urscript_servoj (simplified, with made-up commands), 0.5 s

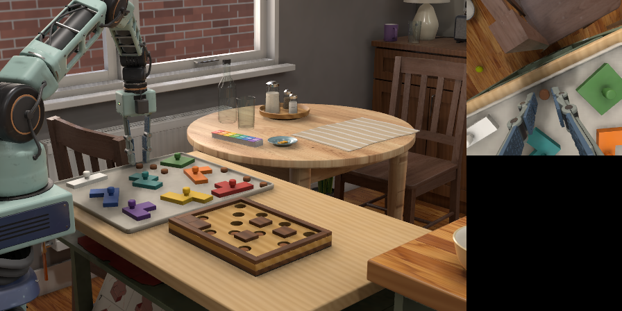R joints -22 56 25 70 -24 59 -30, 532 360 41, 0 0 -100, 98 -18 0, 30. Torso joints 380. Base. Camera -434 -1195 578, 62 73 -29, 76 -65 -1
servoj([-0.3781, 0.9847, 0.4374, 1.2283, -0.4264, 1.0236, -0.5249])
rq_move(200)
set_torso([0.380])
set_base([0.000, 0.000, 0.0000])

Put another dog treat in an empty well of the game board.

servoj([-0.3813, 0.9997, 0.4317, 1.2308, -0.4308, 1.0053, -0.5214])
set_base([0.000, 0.000, 0.0001])
